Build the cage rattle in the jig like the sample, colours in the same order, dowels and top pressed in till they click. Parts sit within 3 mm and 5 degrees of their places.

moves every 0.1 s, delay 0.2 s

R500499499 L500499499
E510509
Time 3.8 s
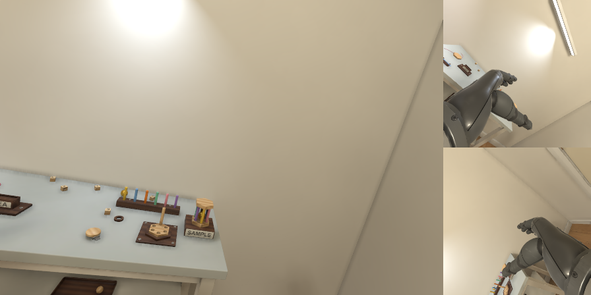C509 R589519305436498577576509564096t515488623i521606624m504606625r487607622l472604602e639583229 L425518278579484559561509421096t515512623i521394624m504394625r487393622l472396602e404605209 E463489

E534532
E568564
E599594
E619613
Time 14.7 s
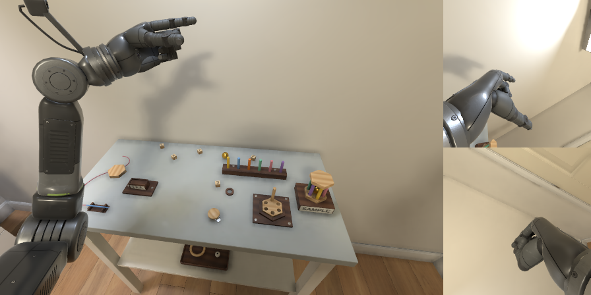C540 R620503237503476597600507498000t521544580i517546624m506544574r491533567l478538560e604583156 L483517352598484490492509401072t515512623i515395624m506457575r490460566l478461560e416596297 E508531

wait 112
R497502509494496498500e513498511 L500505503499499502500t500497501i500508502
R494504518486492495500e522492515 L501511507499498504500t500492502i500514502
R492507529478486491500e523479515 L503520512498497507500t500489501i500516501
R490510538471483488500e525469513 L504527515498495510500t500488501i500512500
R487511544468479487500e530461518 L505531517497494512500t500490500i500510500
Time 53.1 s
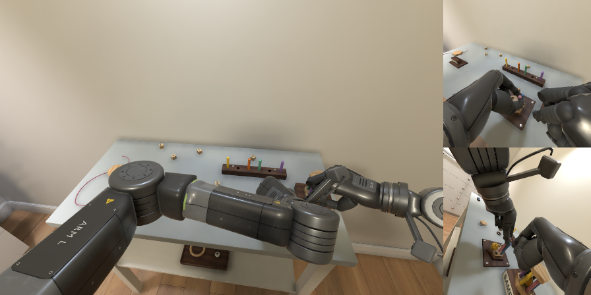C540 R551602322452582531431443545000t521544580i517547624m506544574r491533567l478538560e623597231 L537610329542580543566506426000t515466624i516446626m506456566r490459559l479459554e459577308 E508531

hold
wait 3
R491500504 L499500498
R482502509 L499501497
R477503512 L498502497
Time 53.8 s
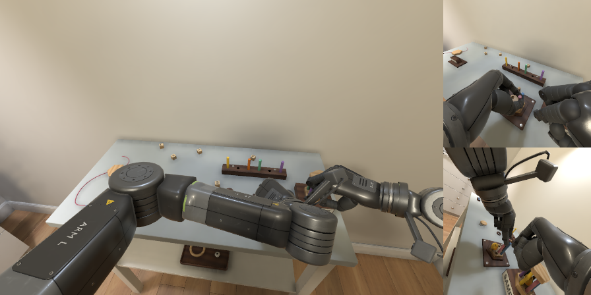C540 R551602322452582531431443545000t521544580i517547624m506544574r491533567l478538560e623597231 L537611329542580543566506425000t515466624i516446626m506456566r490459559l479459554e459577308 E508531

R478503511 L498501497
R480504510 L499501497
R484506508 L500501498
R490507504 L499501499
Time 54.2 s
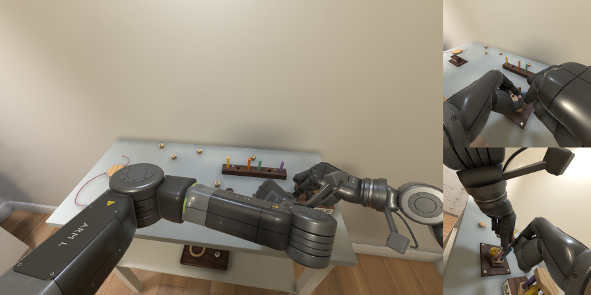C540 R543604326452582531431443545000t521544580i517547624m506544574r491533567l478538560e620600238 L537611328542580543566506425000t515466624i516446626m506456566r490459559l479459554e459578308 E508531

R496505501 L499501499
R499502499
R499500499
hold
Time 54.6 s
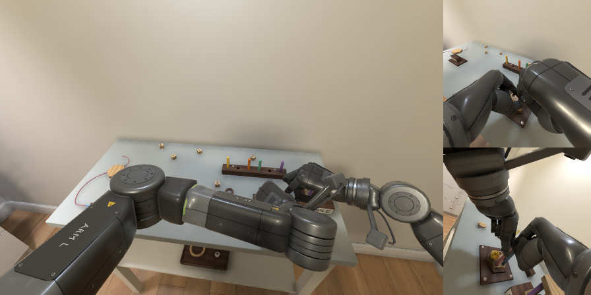C540 R539607329452582531431443545000t521544580i517547624m506544574r491533567l478538560e617602241 L537612328542580543566506425000t515466624i516446626m506456566r490459559l479459554e459578307 E508531

Lt502493498i501505498r500499499
hold
R499501499 L499499500
R500505499
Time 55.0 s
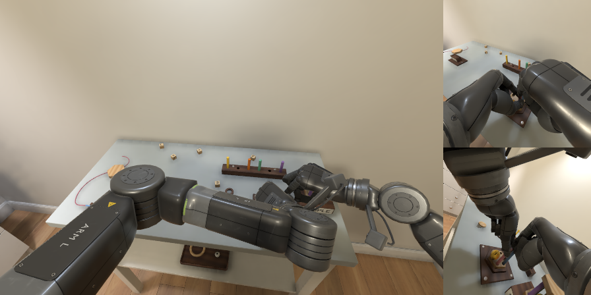C540 R539607329452582531431443545000t521544580i517547624m506544574r491533567l478538560e617602241 L537612328542580543566506425000t516465624i517446626m506456566r490459559l479459554e459579308 E508531

R500508500 L498500501
R500508500 L498501501
R500510499 L498502501
R501512498 L498503501
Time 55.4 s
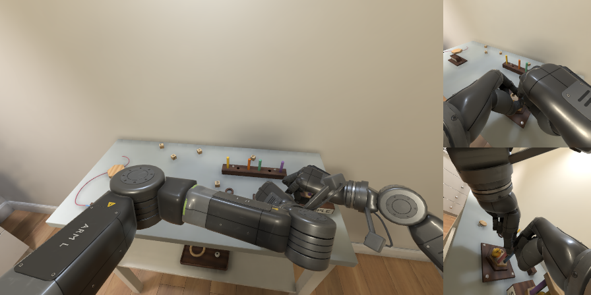C540 R539609329452582531431442545000t521544580i517547624m506544574r491533567l478538560e616603240 L537613328542580543566506425000t516465624i517445626m506456566r490458559l479459554e459579308 E508531

R500511498500499499500 L498503500
R498507500 L499502500
R496498502
R495490503
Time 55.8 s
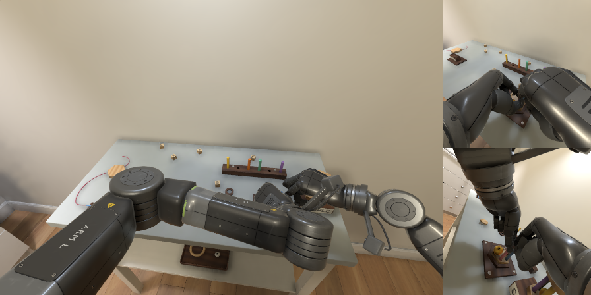C540 R540611329451581532432442544000t521544580i517551625m506544574r491533567l478538560e616604239 L537614329542580543566506425000t516465624i517445626m506456566r490458559l479459554e458580308 E508531

R495487503 L499499499
R496489501
R498495499
hold
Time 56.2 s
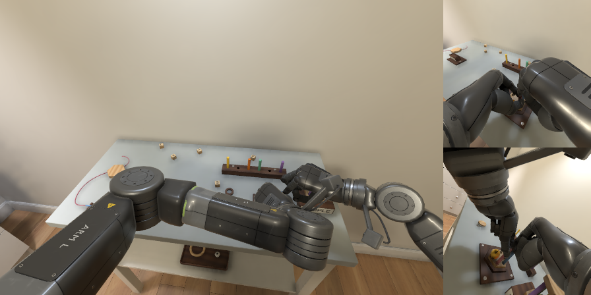C540 R539608330452582531431443544000t521544580i517547624m506544574r491533567l478538560e616603241 L537614329542580543566506425000t517465624i517445626m506456566r490458559l479459554e458580307 E508531

Lt499494499
R499498499 Lt499495499i500504499
R500494499 Lt500498500i500501500
R501488498 Lt500501500i500499500
R503486497 Lt500502500
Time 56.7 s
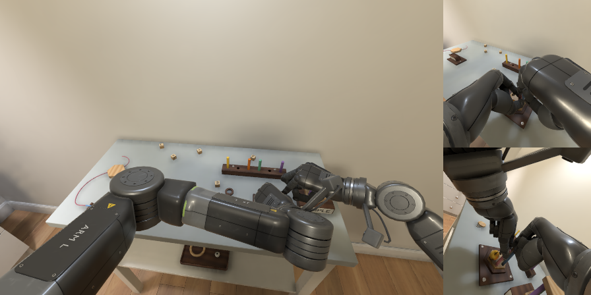C540 R538607330452582531431443544000t521544580i517547624m506544574r491533567l478538560e616603242 L537614329542580543566506425000t516465624i517445626m506456566r490458559l479459554e458580307 E508531

R506487495 Lt500502500i500498500
R509491493 L499498499t501503500i500498500
R511494491 L499497499t500506500i499493500m500500501r500500501l500500501
R511496491 L499492499t500505500i499492500m500500504r500500503
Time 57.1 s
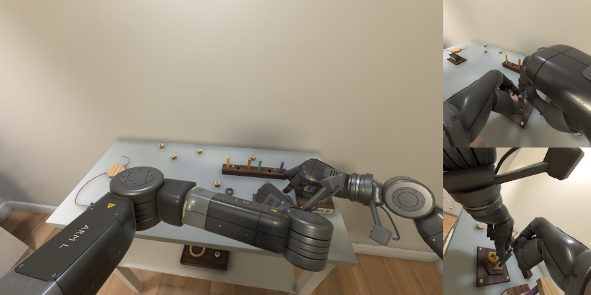C540 R540603329452582531431443544000t521544580i517547624m506544574r491533567l478538560e617601241 L537614329542580543566506425002t516467624i517444626m506456566r490458559l479459554e458580307 E508531

R511495491 L499486499t499502500m500500505r500500504l500501502e500491503
R511495491 L498479498m500500505e500487504
R510495492 L496475500t499499500m500501503l500500502
R505498496 L495477513500501500500m500500502r499500502l500500502
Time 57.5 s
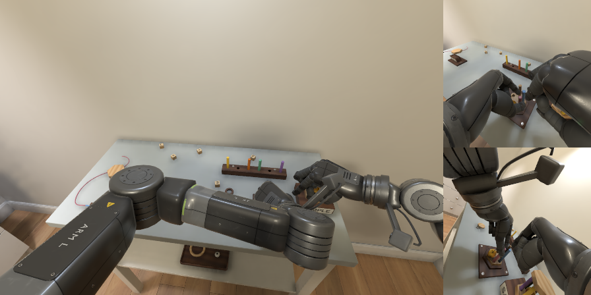C540 R545601325452582531431443544000t521544580i517547624m506544574r491533567l478538560e620599237 L537612329542580543566506425011t516472625i516436626m506456570r490458561l479460555e458578308 E508531

R498500500 L494481528500503500500m500500502
R494501504 L491489543500505500500r500500502l500500502e477486506
R492501506 L489495551500508500500r500501501e472488505
R492501506 L487499554500509500500r500501501e471491504
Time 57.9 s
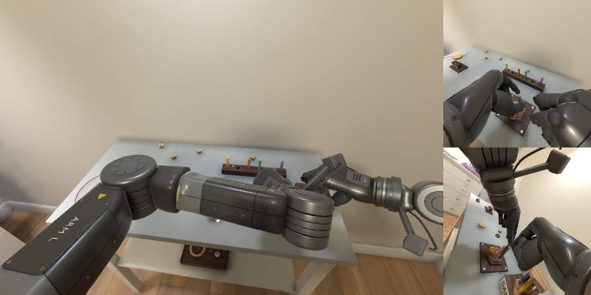C540 R547601324452582531431442544000t521544580i517547624m506544574r491533567l478538560e622598235 L535603334542580542565506424010t515471625i516435626m506457573r490459564l478460557e456573310 E508531

R492501505e498500507 L487501553500510500500r500501501l501500501e474495502
R493501504e498500506 L488505550500509500500e478498501
R494500503 L489510544500508500500e484501499
R495501502 L492518530500505500500l500501501e491507498
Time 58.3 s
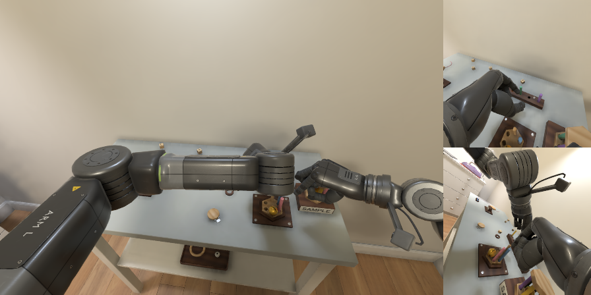C540 R545602326452582531431443544000t521544580i517547624m506544574r491533567l478538560e620599238 L532603354546581537556505417010t515471625i516435626m506457574r490459565l478460559e445569311 E508531

R496500502 L495524516501503499500e496512498
R496500502 L498524504
L499518500
R498498500 L499509499500500500500
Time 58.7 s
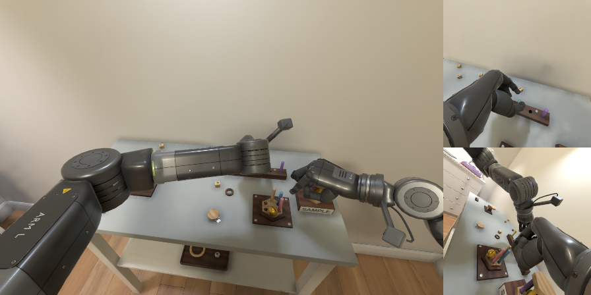C540 R543602328452582531431443544000t521544580i517547624m506544574r491533567l478538560e619599239 L529610368549581533549505413010t515471625i516435626m506457574r490460566l479461560e441571311 E508531

L499503499
hold
hold
hold
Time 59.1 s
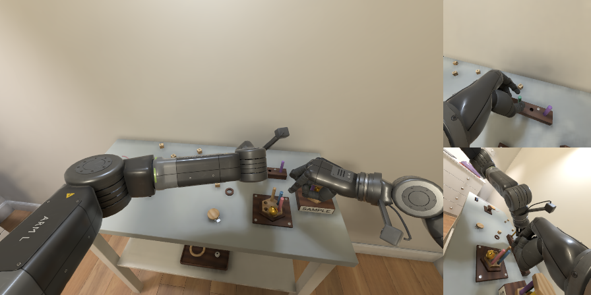C540 R542602328452582531431443544000t521544580i517547624m506544574r491533567l478538560e619599240 L529614368549580533549505413010t515471625i516435626m506457574r490460566l479461560e441574310 E508531

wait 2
L499501499t500495500i500507500
L500502499
L500502499t500495500i501508500
Lt500495500i501508500
Lt500495500i501507499
Lt500499500
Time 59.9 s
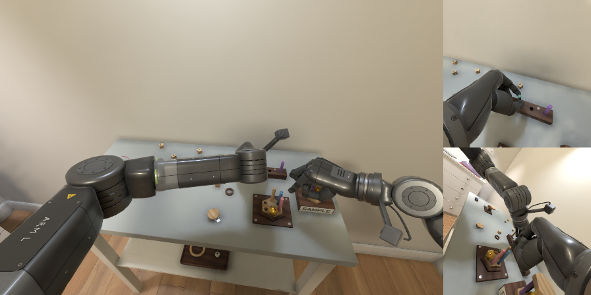C540 R542602328452582531431443544000t521544580i517547624m506544574r491533567l478538560e619599240 L529615368549581533549505413002t515466625i516441626m506457574r490460566l479461560e441574310 E508531

Lt500495498i501507498m500500499r500500499l500500499
Lt500493497i501507497m500500497r500500497l501500497
Lt500491497i501508497
L499495499t501492498i501507498m500500497r500500497l501499497
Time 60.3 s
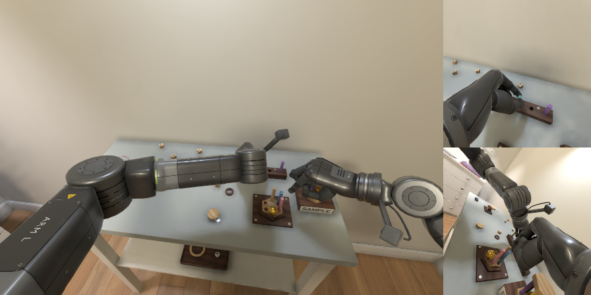C540 R542602328452582531431443544000t521544580i517547624m506544574r491533567l478538560e619599240 L529616368549581533549505413000t515466625i516445626m506457574r490460566l478461560e441574310 E508531

L499488499m500500497r500500497l500500497
L498479499t501494499i501506499m500500497l500499498
L498474498r500499498
L498475489500504500500i501507498e491486502
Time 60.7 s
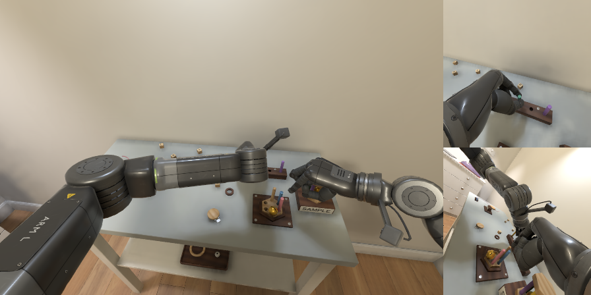C540 R542602328452582531431443544000t521544580i517547624m506544574r491533567l478538560e619599240 L529614368549581533549505413000t515465624i516445626m506457570r490460562l479461556e441574310 E508531

L496483474500511500500e480490500
L494492461500516500500e471496498
L493498455500518500500e469500496
L495501454500518500500e472502495
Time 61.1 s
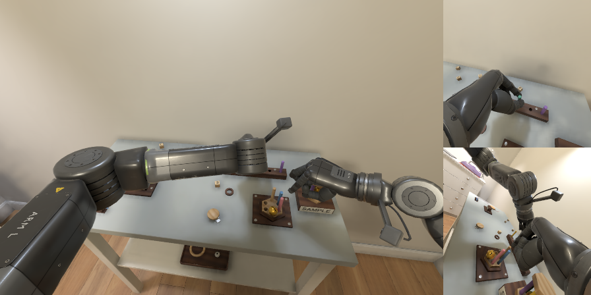C540 R542602328452582531431443544000t521544580i517547624m506544574r491533567l478538560e619599240 L528605363551581530543506410000t515465625i516446626m506457568r490459560l479460555e437569311 E508531

L497503457500516500500e478503495
L500505464499511500500e487505496
L503507472499506500500t501493498e497506498
L504509481t501494498i501506498e503507499
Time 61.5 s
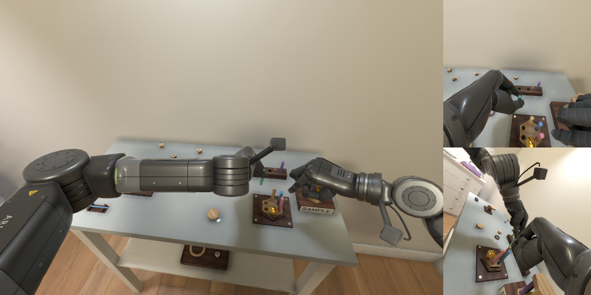C540 R543602328452582531431443544000t521544580i517547624m506544574r491533567l478538560e619599240 L527606345557581517521506402000t515465625i516446626m506457568r490459560l479460555e426570309 E508531

L504511488e504508499
L502508494e503506499
Le501503500
hold
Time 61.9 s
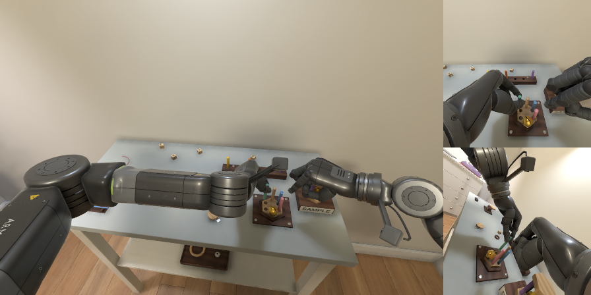C540 R543602328452582531431443544000t521544580i517547624m506544574r491533567l478538560e619600240 L528610337557581514516505401000t515465625i516446626m506457568r490459560l479460555e426573308 E508531

hold
hold
hold
hold
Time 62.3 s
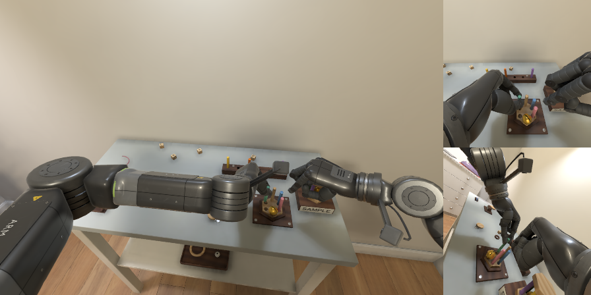C540 R543602328452582531431443544000t521544580i517547624m506544574r491533567l478538560e619599240 L529611336557581514516505401000t515465625i516446626m506457568r490459560l479460555e426573308 E508531

L500499499
hold
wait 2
R490501505 L499500499
R482502510 L499501498
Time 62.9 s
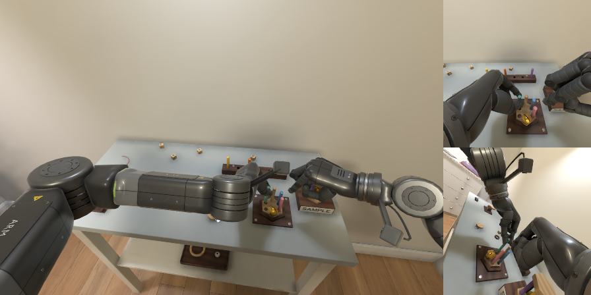C540 R543602328452582531431443544000t521544580i517547624m506544574r491533567l478538560e619599240 L529611336557581514516505401000t515465625i516446626m506457568r490459560l479460555e426573308 E508531

R477503513 L500502498
R478503512 L500502498
R480504510500501500500 L500502499
R483506508 L499502499
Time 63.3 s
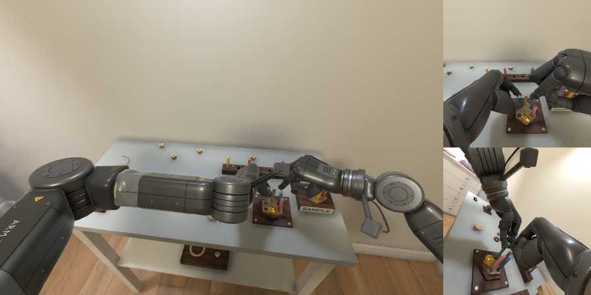C540 R536604332452582531431443544000t521544580i517547624m506544574r491533567l478538560e616601245 L529611336557581514516505401000t515465625i516446626m506457568r490459560l479460555e427574308 E508531

R490506505 L499501499
R496505501 L499501499
hold
R500500499
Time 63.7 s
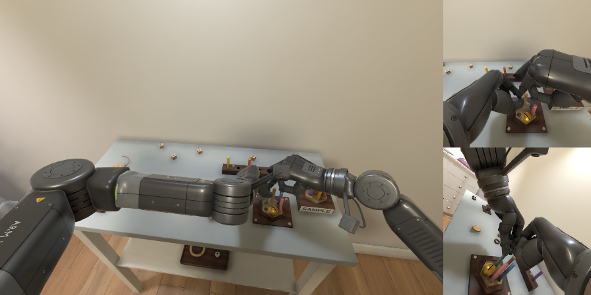C540 R531606335452582531431443544000t521544580i517547624m506544574r491533567l478538560e611604249 L529612336557581514516505401000t515465625i516446626m506457568r490459560l479460555e427575308 E508531

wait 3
Lt501493498
R499500499 Lt501492498i501507498m500499499
R499503499 Lr500499499l500500499
R500507499 L499500500
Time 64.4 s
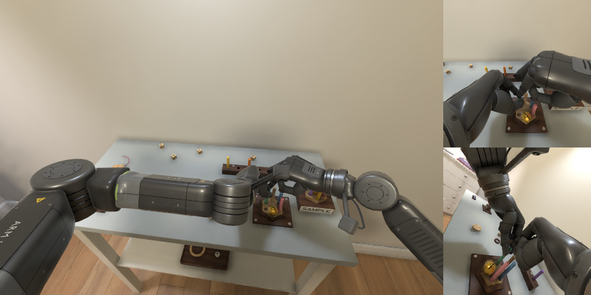C540 R531607335452582531431443544000t521544580i517547624m506544574r491533567l478538560e611604249 L529613336557581514516505401000t516465624i516446626m506457568r490459560l479460555e427575308 E508531

R500509498 L499501500t500493498m500500499
R501509498 L499502500
R501511498 L499504500
R501512498 L499504500
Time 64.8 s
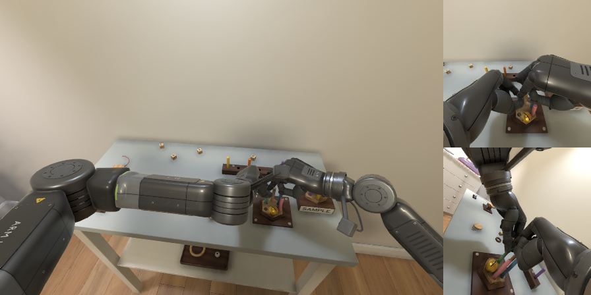C540 R531609335452582531431442544000t521544580i517547624m506544574r491533567l478538560e611605248 L529613336557581514516505401000t516464624i516445626m506456567r490458559l479460554e427575308 E508531

R499509499 L499503500t500494498
R498502501 L499501500i501507498
R496494502 Lt500495499i501506498m500500501
R495488503 Lr500500501l500500501
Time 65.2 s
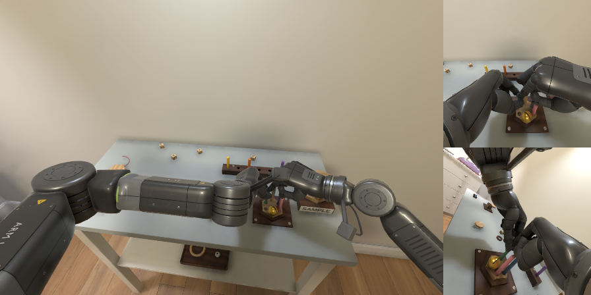C540 R532611335451581532432442544000t521544580i517550625m506544574r491533567l478538560e611606247 L529614336557581514516505401000t516464624i516445626m506456567r490458559l478460554e427576308 E508531

R496488502
R498492500
Lt500493498i501506498
L500499499t500492498i501507498r500500499l501500499
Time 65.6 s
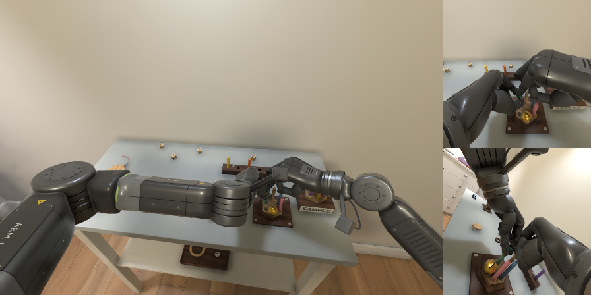C540 R530608336452582531431443544000t521544580i517547624m506544574r491533567l478538560e610605250 L529615336557581514516505401000t516465625i517446626m506456567r490458560l478460555e426576308 E508531

Lt500493498i501506498
Lt500494498
hold
Lr500500501l500500501
Li500505498
hold
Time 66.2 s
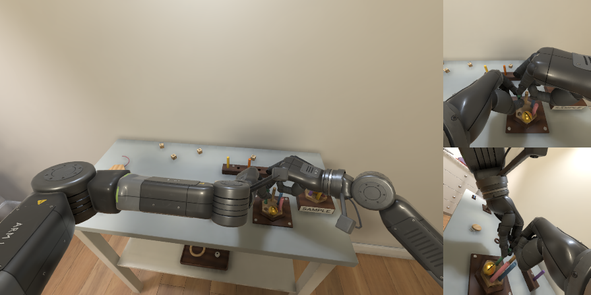C540 R530608336452582531431443544000t521544580i517547624m506544574r491533567l478538560e611604250 L529615336557581514516505401000t516465625i517446626m506456567r490458560l479460554e426576308 E508531

hold
R500494499 Lt500497499i501503499
R501488498 Lt500501500i501500500
R504485497 Li500499500
R507488495 Lt500502500i500499500
R509491493 L499498499t500502500i499498500
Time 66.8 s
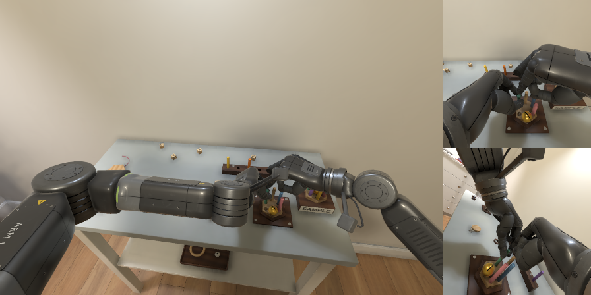C540 R531606336452582531431443544000t521544580i517547624m506544574r491533567l478538560e611604250 L529615336557581514516505401000t516465624i517445626m506456567r490458560l479460555e427576308 E508531

R510494491 L499497499t500503500i499497500
R511495491 L499492499t500507500i499491500m500500502r500500502l500500502
R511495491 L499487499t500504500m500501504e500491502
R512495491 L498480499e498487503
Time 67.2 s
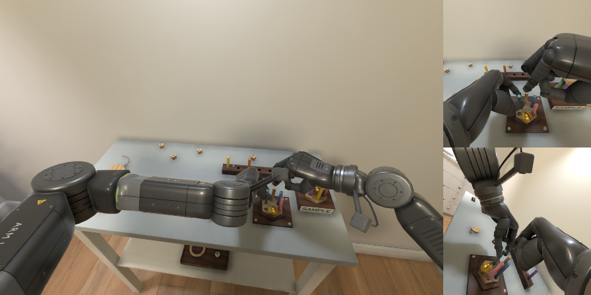C540 R534602333452582531431443544000t521544580i517547624m506544574r491533567l478538560e614602248 L529614336557581514516505401003t516468625i516443626m506456568r490458560l479460555e426576308 E508531

R511496491 L497475501m500501504r500500502l500500502e498485503
R510497491 L504476509500498500500m500500502e506487504
R509497490 L513479520500496499500m500500502r499500502e518489505
R511498488 L521489530500491499500l500500501e531494506
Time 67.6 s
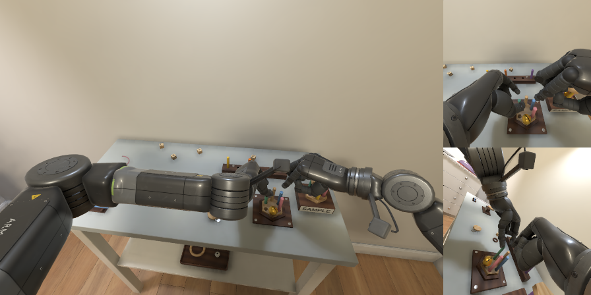C540 R539601330452582531431443544000t521544580i517547624m506544574r491533567l478538560e617600244 L528608336557581514516505401011t516472625i516435626m506457572r490458563l478460557e426571309 E508531

R513498485501500501500 L524495537501487499500r500501501e539498505
R516498482 L526499540501484499500r500501501e546500504
R516497481 L525501540501484499500t499499500l501501501e548501501
R515498482500499501500 L523507536501485499500r500501501e546503498
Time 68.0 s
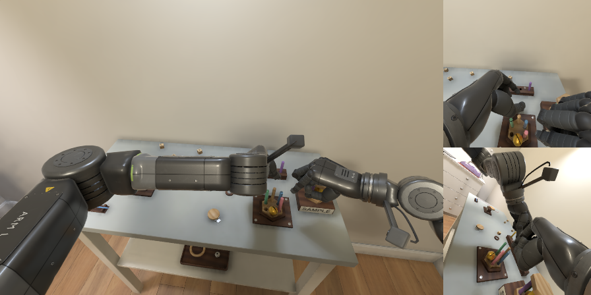C540 R544600326452582532432442544000t521544580i517547624m506544574r491533567l478538560e621598238 L536603347556580520527505404011t516472625i515435626m506457574r490459565l478460559e436569311 E508531

R513497484 L518513531501487499500i500501499
R510498487 L511521519501491500500
R507498490 L504524509
R505498493500500500500 L500521502
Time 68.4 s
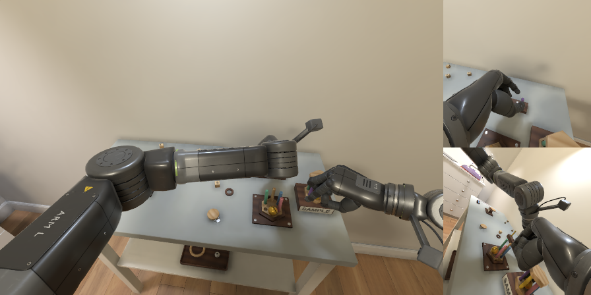C540 R550600319450581532432441544000t521544580i517547624m506544574r491533567l478538560e624596229 L545606363552580531545505411010t515471625i516435626m506457574r490460566l479461560e454570311 E508531

R503498495 L499515500
R501499497 L499507499
R500499498 L499502499
hold
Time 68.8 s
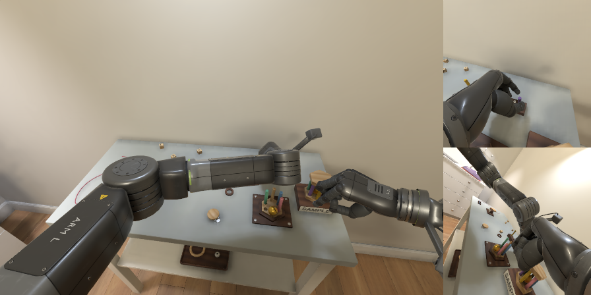C540 R553599316450580532432441544000t521544580i517547624m506544574r491533567l478538560e626594225 L546614365550580533549506413009t515471625i516436625m506457574r490460566l479461560e457574309 E508531

R499499499
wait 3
L499501500t500495500i500503501
L499502500
L499502499t500495500i500505500
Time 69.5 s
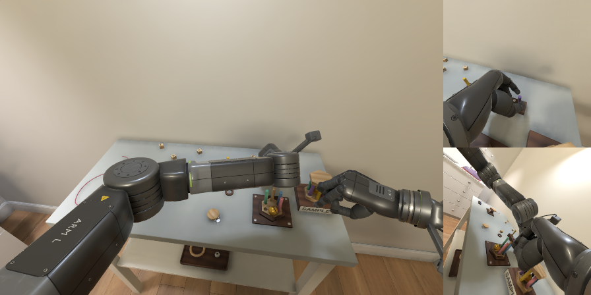C540 R553599316450580532432441544000t521544580i517547624m506544574r491533567l478538560e626594224 L546615365550580533549506413009t515471625i516436625m506457574r490460566l479461560e457575309 E508531

Lt500495500i500507500
Lt500495500i500507500
Lt500495500i501506500
Lt500497499i501504498
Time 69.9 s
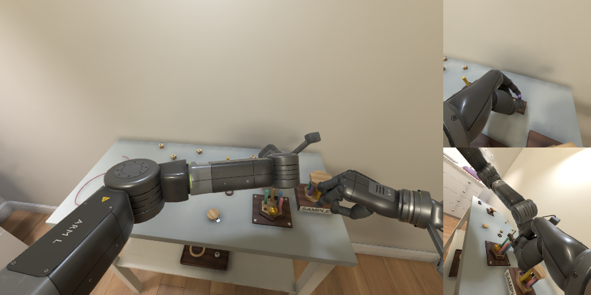C540 R553599316450580532432441544000t521544580i517547624m506544574r491533567l478538560e626594224 L546616365551580533549506413001t515465625i516441626m506457574r490460566l479461560e457575309 E508531

Lt501494497i502508497m500500498r500499498l500500498
Li501507497m500500497r500500497
R498499500 L499495499t501492498i501508498m500500497r500500497l501500497
R497499500 L499488499m500500497r500500497e501492502
